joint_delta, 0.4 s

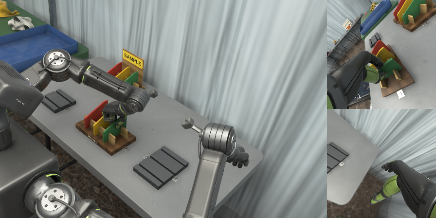R joints 112 81 -71 101 -92 95 -161, 418 -445 243, 0 -1 -100, 100 -1 0, 96, tips 15 -12 123, 21 106 124, 4 106 125, -13 107 122, -28 104 102. L joints 111 -3 -110 73 102 -115 154, 471 37 85, -3 7 -100, -5 -100 -7, 0, tips 16 -39 124, 25 -54 125, 7 -54 125, -10 -43 56, -22 -42 51. Torso joints 244. Base. Camera -253 -701 945, 65 47 -60, 64 -76 11

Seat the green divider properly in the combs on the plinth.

L497500498503498503505500t503473487i497512495m498514492r500500500l501501500 B500500500
